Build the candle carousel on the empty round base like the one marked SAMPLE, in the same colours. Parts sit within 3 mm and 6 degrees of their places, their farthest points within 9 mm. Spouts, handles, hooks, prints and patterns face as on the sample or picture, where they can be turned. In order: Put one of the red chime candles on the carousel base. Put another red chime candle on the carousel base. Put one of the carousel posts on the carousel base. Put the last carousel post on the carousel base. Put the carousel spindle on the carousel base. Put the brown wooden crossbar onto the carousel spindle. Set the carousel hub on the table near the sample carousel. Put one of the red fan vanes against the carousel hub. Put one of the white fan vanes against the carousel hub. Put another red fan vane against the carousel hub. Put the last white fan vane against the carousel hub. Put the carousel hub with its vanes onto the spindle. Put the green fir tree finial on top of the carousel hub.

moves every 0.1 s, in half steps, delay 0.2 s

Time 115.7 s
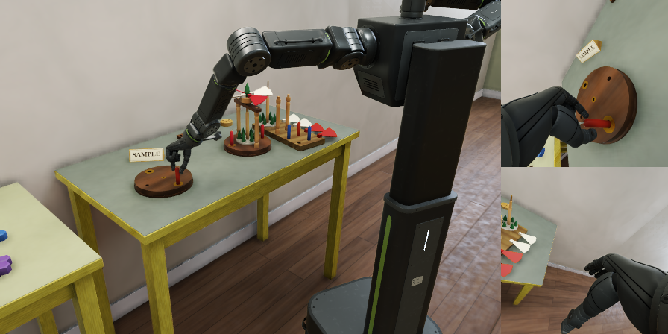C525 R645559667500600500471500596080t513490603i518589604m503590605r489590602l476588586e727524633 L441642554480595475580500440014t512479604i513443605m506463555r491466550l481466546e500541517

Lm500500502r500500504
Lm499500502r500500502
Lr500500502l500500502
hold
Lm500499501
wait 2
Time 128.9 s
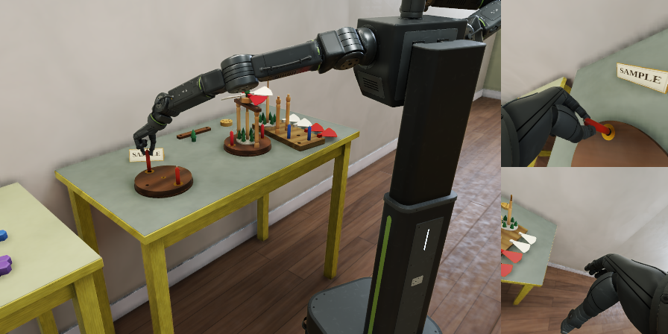C525 R645559667500600500471500596080t513490603i518589604m503590605r489590602l476588586e727524633 L411637577500600500599500488004t513473605i513451606m506463556r492465550l482466545e493561540

L502510499
L504510499
L504510499
L503510497
L501508497
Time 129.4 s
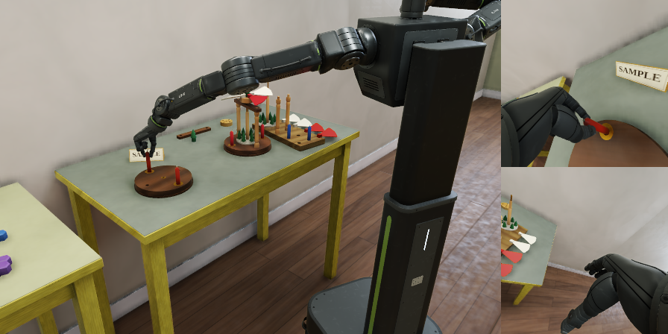C525 R645559667500600500471500596080t513490603i518589604m503590605r489590602l476588586e727524633 L411639577500600500599500488004t513473605i513451606m506463556r492465550l482466545e494562541

hold
hold
hold
L502510499t500490497i501508497
L502518499t501485495i502513495m500500499r500499499
L502524499t502483494i503515494m500499498l500499499
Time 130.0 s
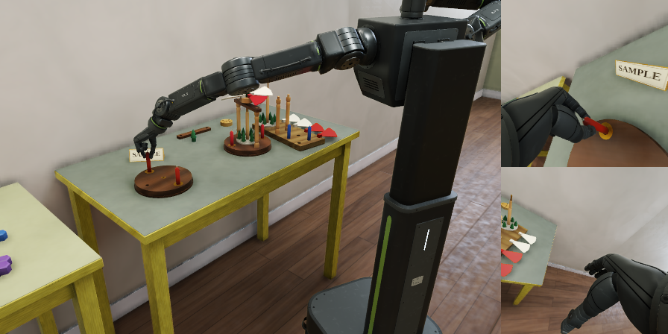C525 R645559667500600500471500596080t513490603i518589604m503590605r489590602l476588586e727524633 L411640577500600500599500488003t513473605i513451606m506463556r492465550l482466545e494563542

L502526499r500499498
L501522497m500500498l500499499
Lm500500499l500499499
hold
hold
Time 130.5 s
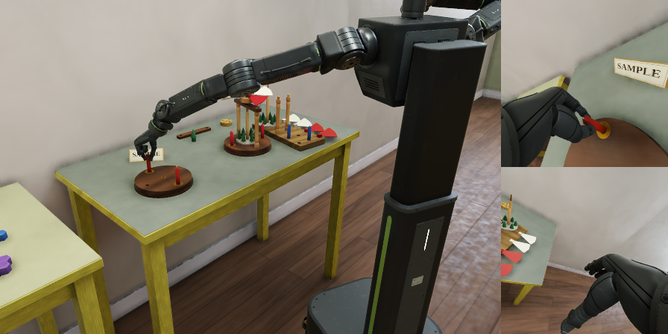C525 R645559667500600500471500596080t513490603i518589604m503590605r489590602l476588586e727524633 L411643577500600500599500488002t512472604i515451606m506462553r492464548l482465544e494565544

hold
L502502499t502489496i501512495
L502500499t501496499i500504499
L502498499t500501500i500499500
Lt500501500i500499500
Lt500502500i500498500
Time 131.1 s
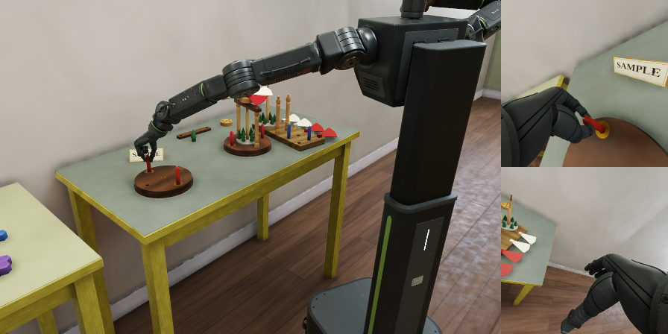C525 R645559667500600500471500596080t513490603i518589604m503590605r489590602l476588586e727524633 L411643577500600500599500488004t512472604i515450606m506462553r492464548l482464543e494565544

Lt500502500i500498500
Lt501505500i500494500m500500501r500501501l500501501
Lt501506500i499493500m500501505r500502503
Lt500504500m500500505r500502503l500501502
Lt500502500i498497499m500500505r500501505l501502503
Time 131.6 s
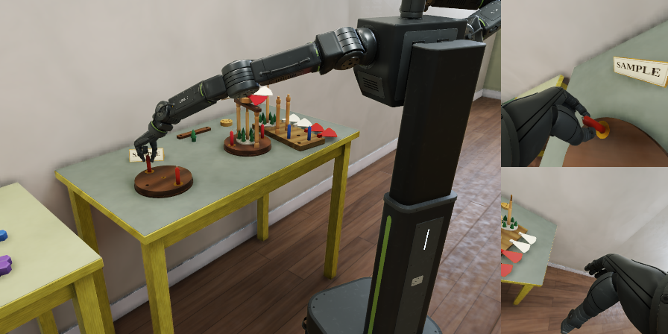C525 R645559667500600500471500596080t513490603i518589604m503590605r489590602l476588586e727524633 L411643577500600500599500488012t513478604i515444606m506463555r492465549l481465544e494565543

Lm500500504l501501504
Lm500501504r500500503l500500503
L504490499m500500502l500500502
L504476499r500500502
L504460501500502500500t500501500m500500501l500501502
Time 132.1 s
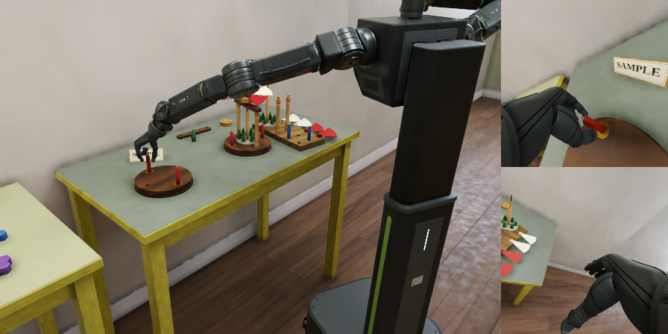C525 R645559667500600500471500596080t513490603i518589604m503590605r489590602l476588586e727524633 L411643577500600500599500488015t513480604i513441605m506463562r492466554l482467548e494565543

L506448506502504499500l500500501
L515434522502510499500
L529422546500520500500
L544412568500530500500
L557406583500538500500
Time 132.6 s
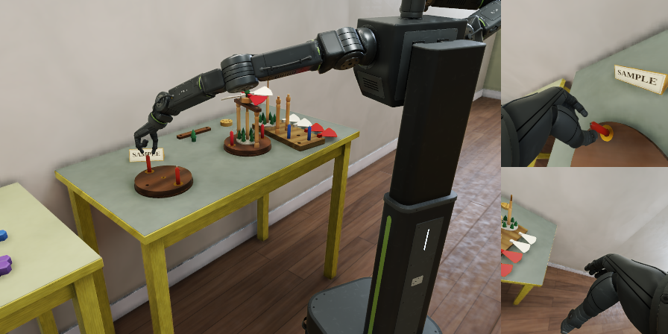C525 R645559667500600500471500596080t513490603i518589604m503590605r489590602l476588586e727524633 L412633580500600500599500483016t512481604i513441605m506464563r492466556l482467550e493558538

L566406593500542500500
L572408597502544499500
L575412600502544499500
L579416599502542499500
L583420600499540498500
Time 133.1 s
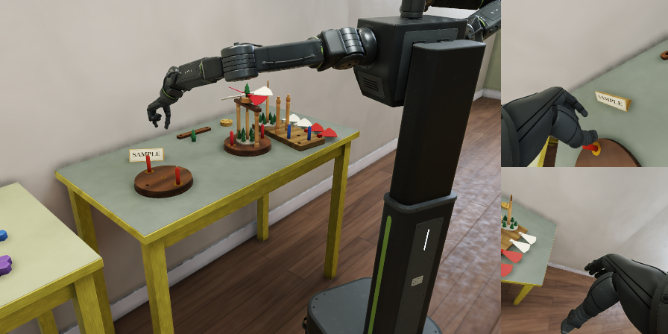C525 R645559667500600500471500596080t513490603i518589604m503590605r489590602l476588586e727524633 L424615598500600500590500457016t512481604i513441605m506464563r492466556l482467550e494551533

L589422600499540498500
L593428599501538497500
L597432596502536499500
L602438594502534499500e492502530
L606444593500534500500e493504538
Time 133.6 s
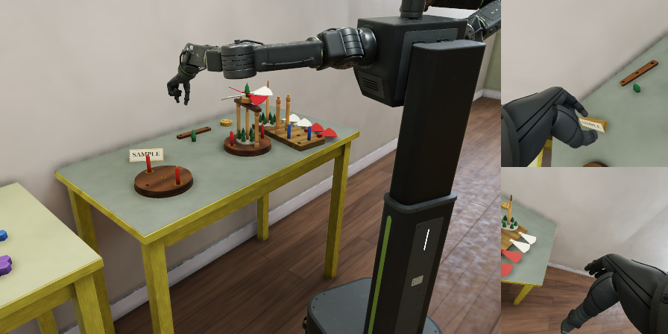C525 R645559667500600500471500596080t513490603i518589604m503590605r489590602l476588586e727524633 L442600618500600500575500434016t512481604i513441605m506464563r492466556l482467550e493550535

L611448589500532500500e493506544
L615454588500530500500e493506550
L619462587501528497500
L620468584501526497500
L623476581502526499500
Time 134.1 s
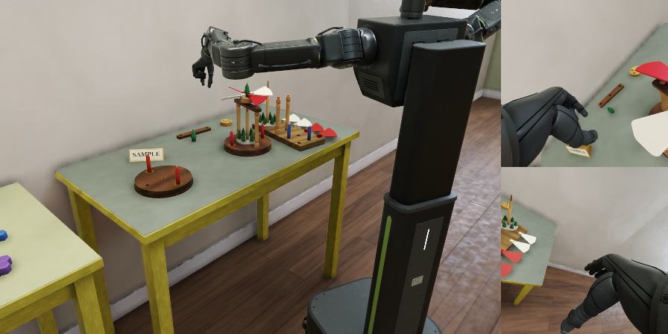C525 R645559667500600500471500596080t513490603i518589604m503590605r489590602l476588586e727524633 L464590637500600500559500420016t512481604i513441605m506464563r492466556l482467550e492551544

L627484580500526500500
L631492577500524500500
L632500574500524500500
L631508573502524499500e510518579
L632514568502524499500e515520581
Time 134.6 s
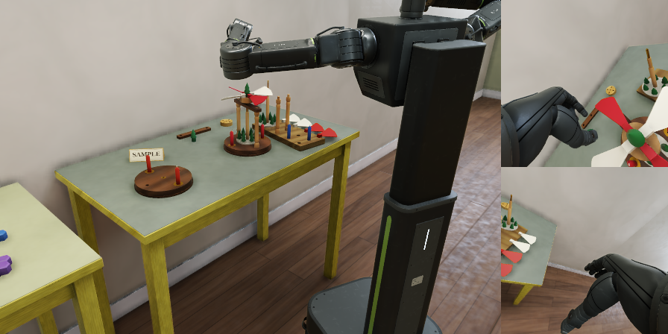C525 R645559667500600500471500596080t513490603i518589604m503590605r489590602l476588586e727524633 L489587653500600500545500410016t512481604i513441605m506464563r492466556l482467550e492555558

L631522566501524497500e517518583
L633530564499524498500
L632536562500524500500
L632542560500522500500
L626548555502522499500
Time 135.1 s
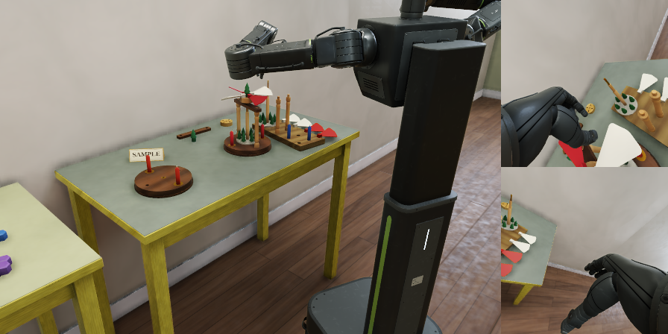C525 R645559667500600500471500596080t513490603i518589604m503590605r489590602l476588586e727524633 L515592667500600500529500404016t512481604i513441605m506464563r492466556l482467550e495559575

L620552549502520499500
L602552540502518499500
L578548530502514499500
L552544520
L528538508
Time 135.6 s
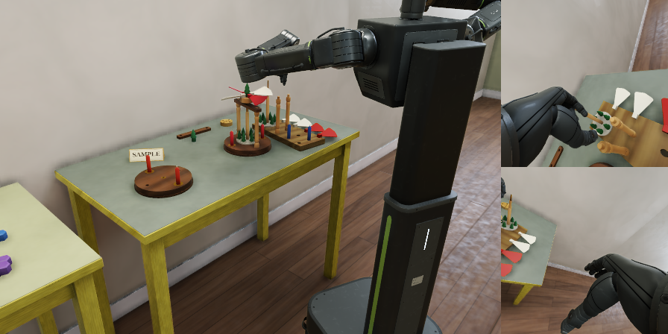C525 R645559667500600500471500596080t513490603i518589604m503590605r489590602l476588586e727524633 L538602678500600500516500401016t512481604i513441605m506464563r492466556l482467550e503566589

L511528501499502498500
L503516497
hold
hold
hold
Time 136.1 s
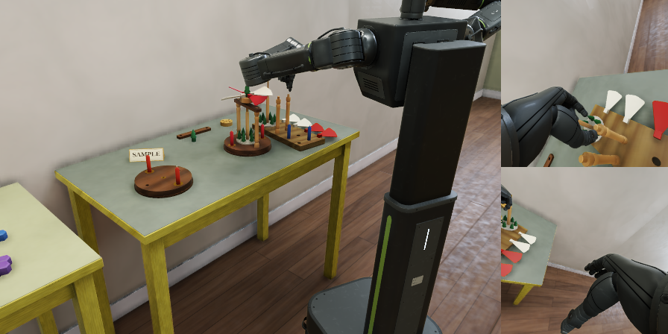C525 R645559667500600500471500596080t513490603i518589604m503590605r489590602l476588586e727524633 L541608679501600500514500401016t512481604i513441605m506464563r492466556l482467550e505569591

hold
hold
hold
L497500497
L495500497
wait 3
L501510496501500502500
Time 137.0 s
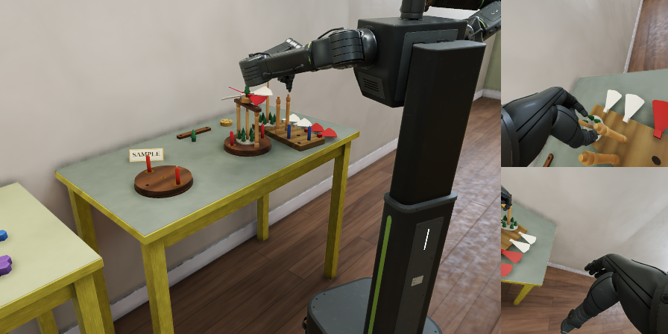C525 R645559667500600500471500596080t513490603i518589604m503590605r489590602l476588586e727524633 L541608679501600500514500401016t512481604i513441605m506464563r492466556l482467550e505569590

L503520495t500497500i500502500e502502499
L503530495t500495500i500504500
L501532497t500495500
L499528498t500496500i500504500
L499520498t500496500i500504500
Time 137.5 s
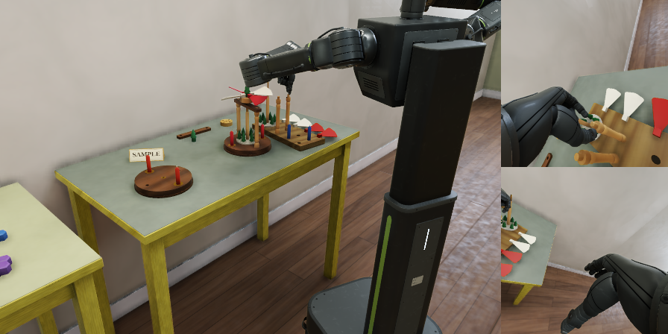C525 R645559667500600500471500596080t513490603i518589604m503590605r489590602l476588586e727524633 L541612679500600500514500401010t513477604i513444605m506464563r492466556l482467550e505570590

L499512498t500496500i500504500
Lt500496500i500504500
Lt500496500i501504500
Lt500496500i501504500
Lt500495500i501505500
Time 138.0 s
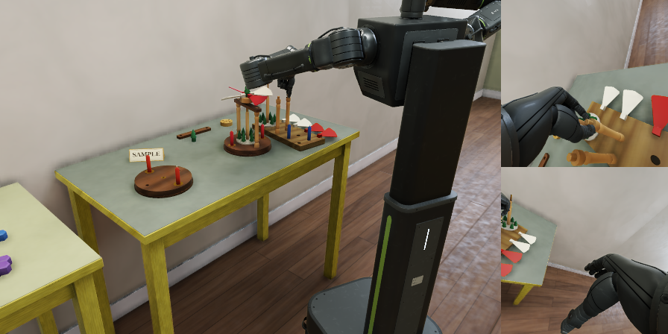C525 R645559667500600500471500596080t513490603i518589604m503590605r489590602l476588586e727524633 L541615679500600500514500401002t513471605i513450605m506463563r492466556l482467550e506571590

Lt500497499i500503499m500500499
Lt500495498i500505498m500500497r500500498l500500498
Lt501493498i501506498
Lt501492498i501507498m500500497r500500497
Lm500500497l501500498
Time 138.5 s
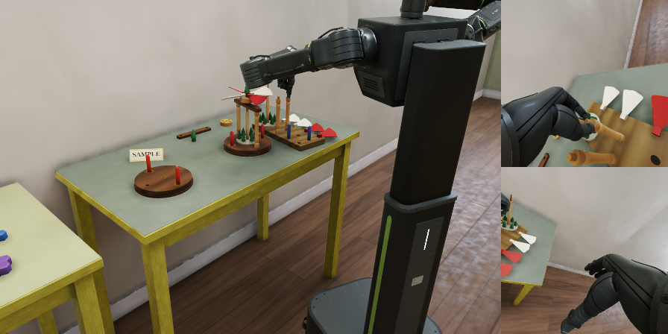C525 R645559667500600500471500596080t513490603i518589604m503590605r489590602l476588586e727524633 L541615679500600500514500401000t513470605i513451605m506463560r492466554l482467548e506571590

L501490496
L501478497m500500498r500499498l500499498
L499458498
L499442498
L499420496e492462509
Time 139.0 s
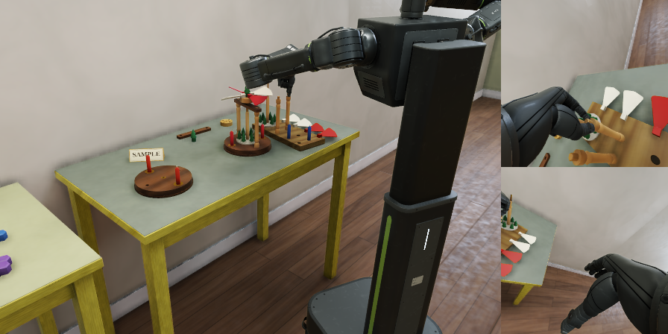C525 R645559667500600500471500596080t513490603i518589604m503590605r489590602l476588586e727524633 L541612679500600500514500401000t513469605i513451606m506463557r492466551l482466546e505570590

L497394497e484430509
L492374496e483402512
L486360496e481376506
Re500498500 L479356492500498500500e484368496
L467354489e486368483
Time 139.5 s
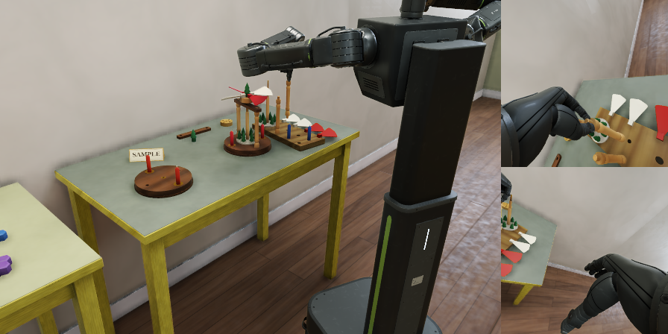C525 R645559667500600500471500596080t513490603i518589604m503590605r489590602l476588586e727524633 L540592679500600500514500401000t513469605i513451606m506463557r492465551l482466546e502556592

L454358485500496500500e492376475
L437364480500496500500e493390464
L420378472500494500500e490416453
L405396464500492500500e487434443
L390418455500488500500e484452436
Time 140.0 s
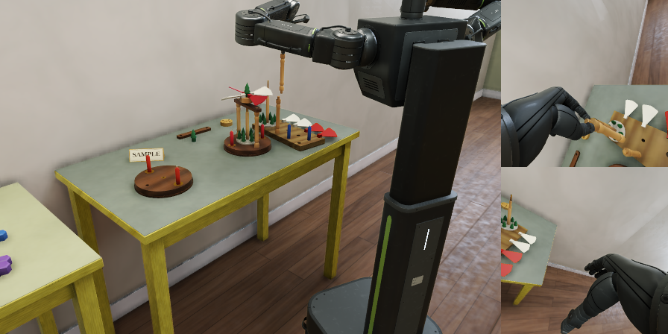C525 R645559667500600500471500596080t513490603i518589604m503590605r489590602l476588586e727524633 L530564676500600500516500401000t513469605i513451606m506463557r492465551l482466546e500532586

L378440445500486500500e481474431
L374460436500484500500e478496427
L371478429500482500500e476508424
L373494422500480500500
L376502417500478500500
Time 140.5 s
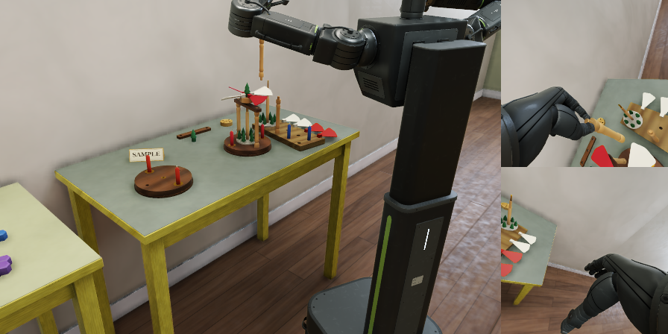C525 R645559667500600500471500596080t513490603i518589604m503590605r489590602l476588586e727524633 L507552666500600500525500403000t513469605i513451606m506463557r492465551l482466546e496527571

L379508414498478501500
L382514411499478503500
L386518408499478503500
L389520405501476502500
L390522402500476500500
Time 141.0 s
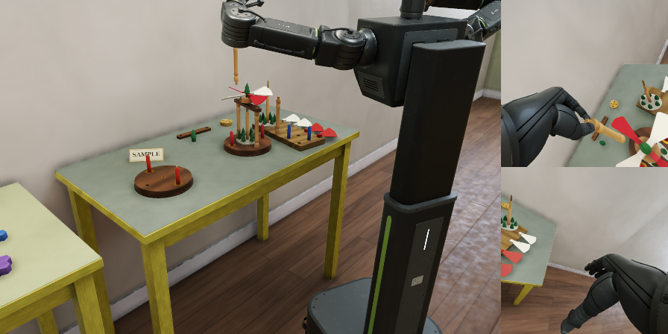C525 R645559667500600500471500596080t513490603i518589604m503590605r489590602l476588586e727524633 L482554649500600500540500408000t513469605i513451606m506463557r492465551l482466546e492533555

L393524399500476500500
L397526396498478501500
L400526395498478501500
L402526392498478501500
L405526389500478500500
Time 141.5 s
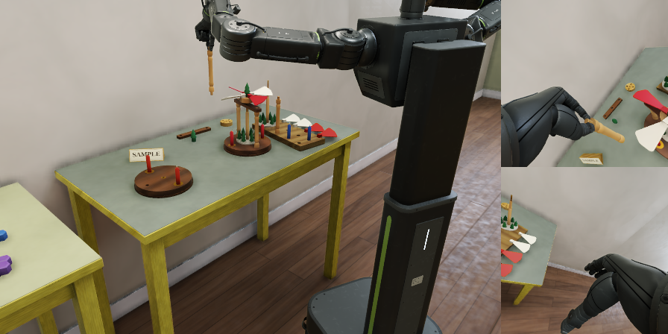C525 R645559667500600500471500596080t513490603i518589604m503590605r489590602l476588586e727524633 L460559629500600500554500416000t513469605i513451606m506463557r492465551l482466546e492539540

L408524386500478500500
L412524383501478502500
L417522379499480503500
L420522376498480501500
L426520374498482501500
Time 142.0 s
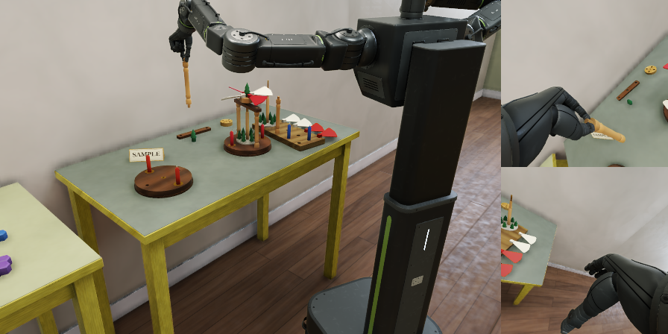C525 R645559667500600500471500596080t513490603i518589604m503590605r489590602l476588586e727524633 L441564606500600500566500425000t513469605i513451606m506463557r492465551l482466546e495544528

L429522371498482501500
Re498498501 L433526370501484502500e517520461
L438530368501486502500
L443540371500488500500
L448552374498488501500
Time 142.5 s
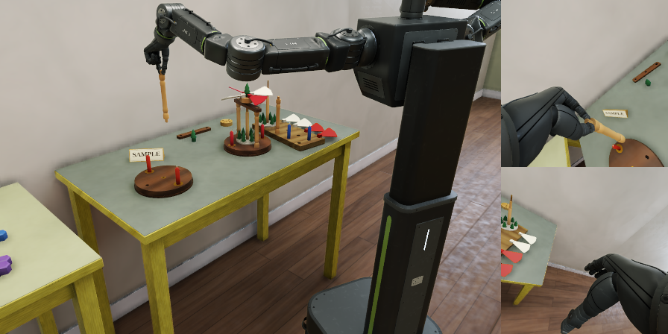C525 R645559667500600500471500596080t513490603i518589604m503590605r489590602l476588586e727524633 L426570581500600500574500433000t513469605i513451606m506463557r492465551l482466546e498547520

L455568382498488501500
L465588394
L472604410499492503500
L481618431e513520481
L489618451e504524492
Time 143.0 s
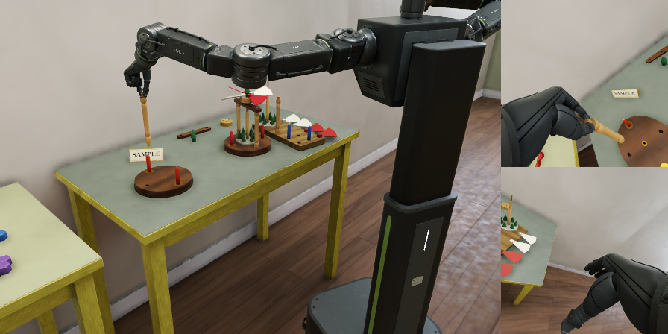C525 R645559667500600500471500596080t513490603i518589604m503590605r489590602l476588586e727523633 L416585558500600500579500438000t513469605i513451606m506463557r492465551l482466546e501550514

L495610470500498500500
L499588484
L502564493
L503540495
hold
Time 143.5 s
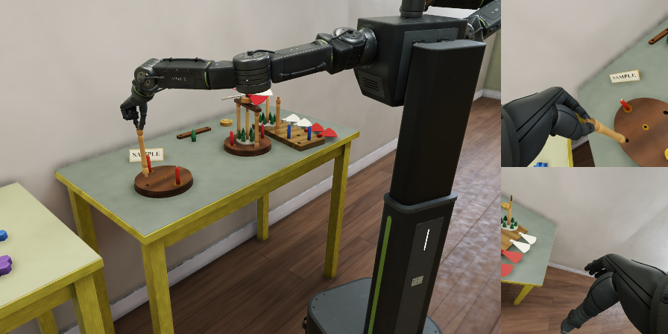C525 R644559667500600500471500596080t513490603i518589604m503590605r489590602l476588586e727523633 L414606551500600500580500439000t513469605i513451606m506463557r492465551l482466546e502554514

L504506499
hold
hold
hold
hold
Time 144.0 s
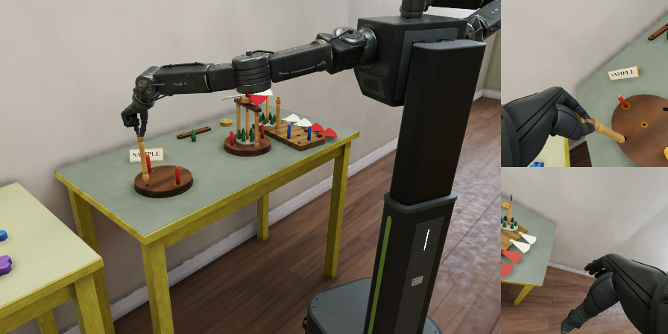C525 R645559667500600500471500596080t513490603i518589604m503590605r489590602l476588586e727523633 L415608551500600500580500439000t513469605i513451606m506463557r492465551l482466546e502554514

hold
L504496501
L507496502
hold
hold
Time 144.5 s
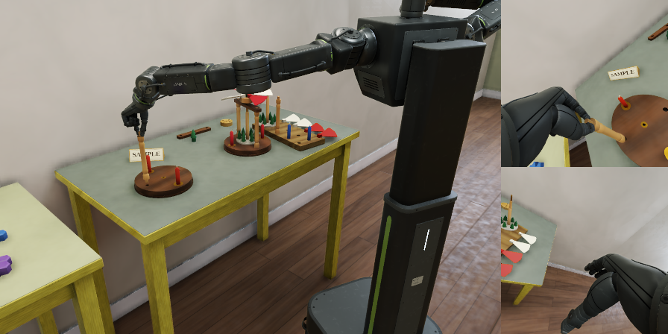C525 R645559667500600500471500596080t513490603i518589604m503590605r489590602l476588586e727523633 L415608551500600500580500440000t513469605i513451606m506463557r492465551l482466546e502554514

Lt500494498
hold
hold
L500500500
L498504501
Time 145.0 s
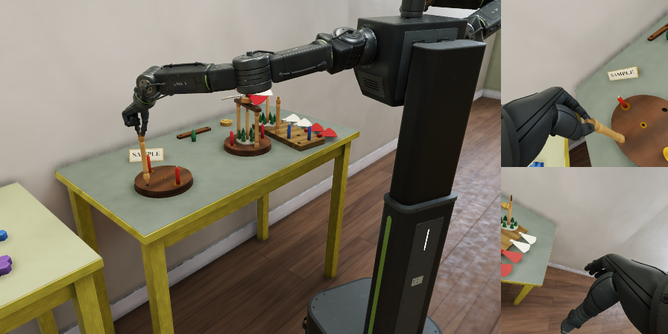C525 R645559667500600500471500596080t513490603i518589604m503590605r489590602l476588586e727523633 L415608552500600500580500440000t513469605i513451605m506463557r492465551l482466546e502554513

L499504503
L499504503
hold
L502500499
hold
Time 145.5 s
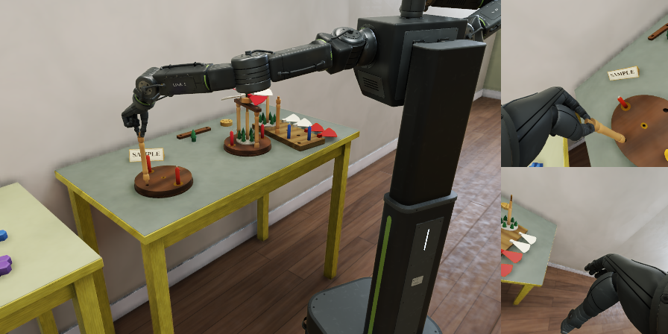C525 R645559667500600500471500596080t513490603i518589604m503590605r489590602l476588586e727523633 L414609552500600500580500440000t513469605i513451605m506463557r492465551l482466546e501554515

hold
L504500499
L504504499
L504508499
L502510499
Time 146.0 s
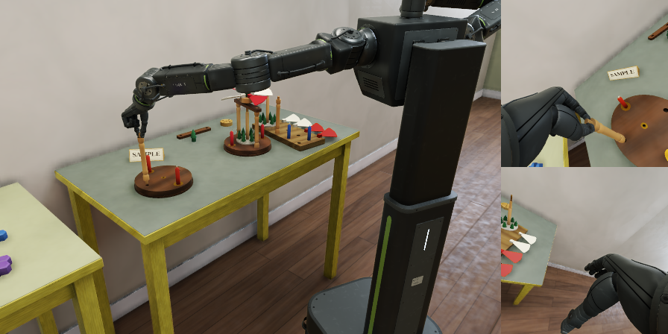C525 R645559667500600500471500596080t513490603i518589604m503590605r489590602l476588586e727523633 L414610552500600500580500440000t513469605i513451605m506463557r492465551l482466546e501554515

L502512499
L502512499
L504510499
L504510499
hold
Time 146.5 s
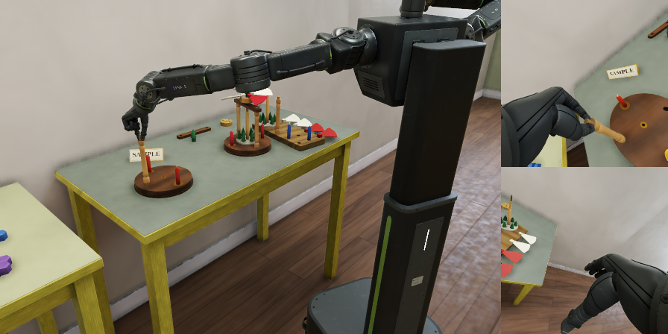C525 R645559667500600500471500596080t513490603i518589604m503590605r489590602l476588586e727523633 L414612552500600500580500439000t512469605i513451605m506463557r492465551l482466546e501554515

L501510497
hold
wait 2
L503512495502500499500
L505514494503500501500
L506522492504500501500
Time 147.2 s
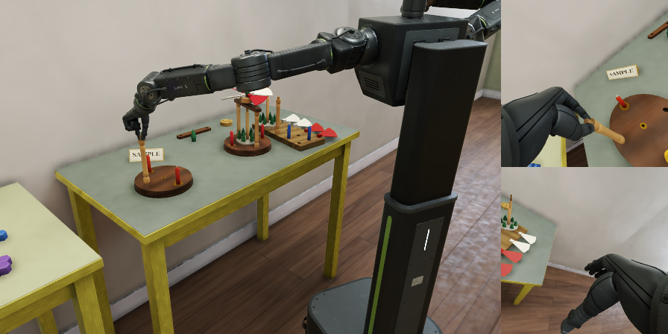C525 R645559667500600500471500596080t513490603i518589604m503590605r489590602l476588586e727523633 L415612553499600500580501439000t512469604i513451605m506463557r492465551l482466546e501554516

L505528490503500501500
L503534491503500501500
L500536492
L500534492
L498528494
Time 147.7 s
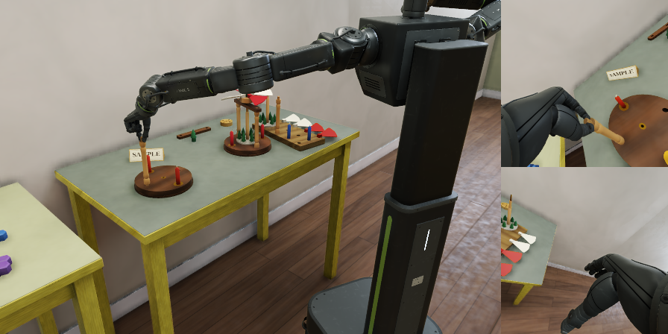C525 R646559667500600500471500596080t513490603i518589604m503590605r489590602l476588586e727523633 L416614552498600503580504440000t512469604i513451606m506463557r492465551l482466546e502555514

hold
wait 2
L498512494
L498504494t501496499i501506499
L499500496t500498500i500502500
L499498496t500501500i500499500
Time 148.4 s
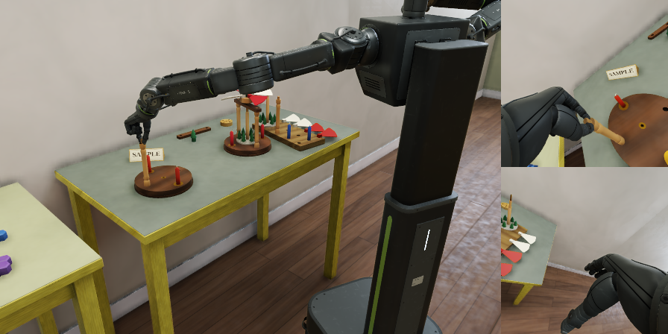C525 R646559667500600500471500596080t513490603i518589604m503590605r489590602l476588586e727523633 L415615552498600503580504440000t512469604i513450606m506463557r492465551l482466546e502555514

Lt500501500i500498500
Lt500502500i500497500
Lt500502500i500497500
Lt500506500i499494500m500500501r500500501l500500501
Lt500507500i499493499m500501503r500500502l500501502
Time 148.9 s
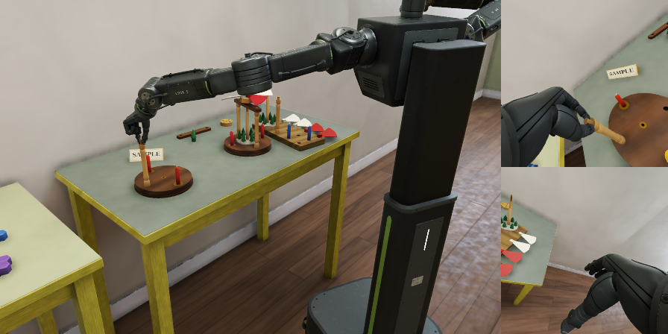C525 R645559667500600500471500596080t513490603i518589604m503590605r489590602l476588586e727523633 L415615552498600503580503440002t512471604i513448606m506463557r492465551l482466546e502555514

Li499496499r500501503
L504498499i500499500m500501503l501501502
Lr500500502l501500502
Li500501500
Lm499499501r499500501l500500501
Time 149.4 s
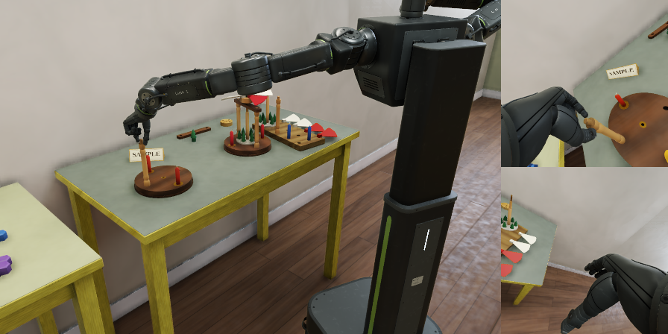C525 R645559667500600500471500596080t513490603i518589604m503590605r489590602l476588586e727523633 L415615552498600503580503440012t512478604i513442606m506465561r492466554l483467549e502555514

L502490499t501503500i500498500l500500501
L502478499m500499501r500500501
L510466505500502500500m500499501
L522460516500504500500
L544458533500508500500
L567458553500512500500
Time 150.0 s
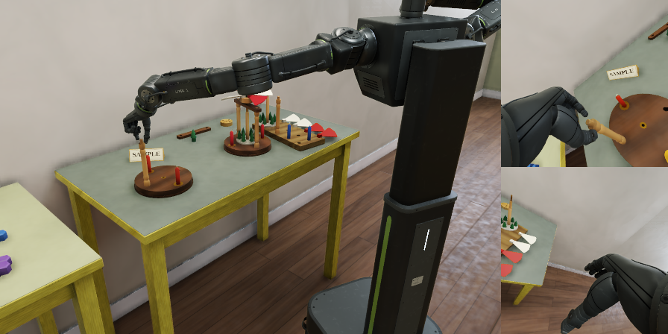C525 R644559667500600500471500596080t513490603i518589604m503590605r489590602l476588586e727523633 L415612552498600503579503439016t513480604i513441605m505463562r492466556l482467550e503554512

L587458572500516500500
L599458584500520500500e525502465
L607462590500522500500
L610464592499522498500
L611468594501522497500
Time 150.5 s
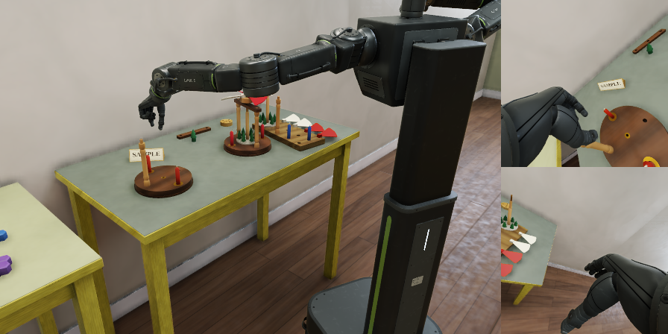C525 R645559667500600500471500596080t513490603i518589604m503590605r489590602l476588586e727523633 L429604565498600502573503432016t513481604i513440605m505463562r492466556l482467550e508554505

L612470593501522497500e505498494
L613472595501522497500e500500500
L613472595499522498500
L613472595499522498500
L612472593499520498500
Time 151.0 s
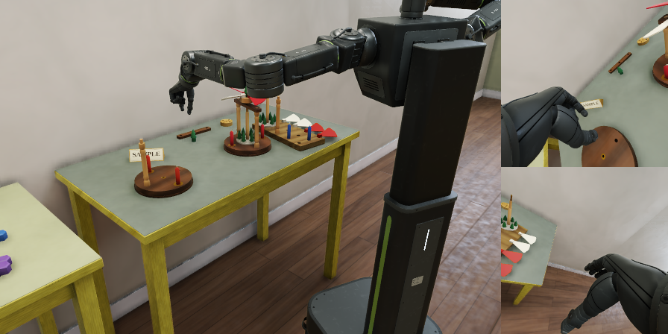C525 R645559667500600500471500596080t513490603i518589604m503590605r489590602l476588586e727523633 L451598583499600502562502422016t513481604i513440605m505463562r492466556l482467550e509553504

L612472593499520498500
L612470593501518497500e471494540
L611472594499518498500
L609474594500518500500
L606478599500520500500
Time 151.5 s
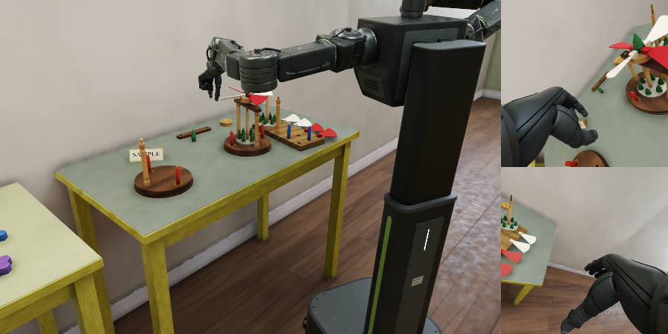C525 R645559667500600500471500596080t513490603i518589604m503590605r489590602l476588586e727523633 L473592602500600501551501414016t513481604i513440605m505463562r492466556l482467550e504551510

L603484604499524498500
L598492608499528498500
L595498611499530498500
L593502612500532500500
L593504612502534499500
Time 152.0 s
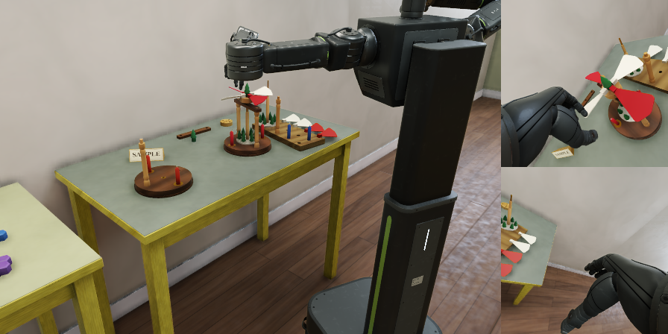C525 R645559667500600500471500596080t513490603i518589604m503590605r489590602l476588586e727523633 L493589623500600500537500407016t513481604i513440605m505463562r492466556l482467550e495546529

L591508612502536499500
L591512612502536499500e493476632
L589518613500536500500e500480636
L587522613500536500500e511482637
L584532608500534500500
